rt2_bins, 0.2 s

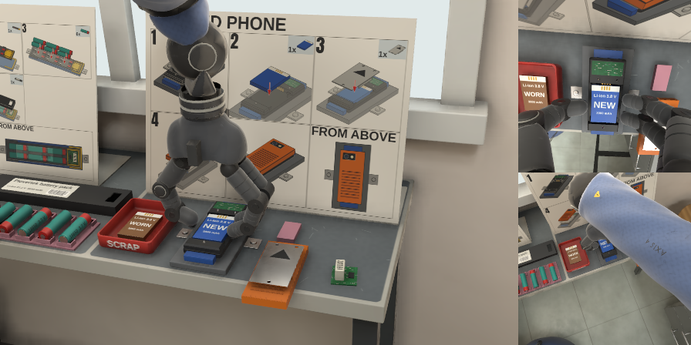R 769 -155 31, 1 0 -100, 63 -78 1, 51, tips 0 -38 161, 15 36 162, -15 36 162. Camera 402 -872 533, 47 75 -46, 83 -55 -4

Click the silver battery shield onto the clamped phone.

0 131 118 136 128 128 130 169 128 128 128 128 128 128 128 128 128
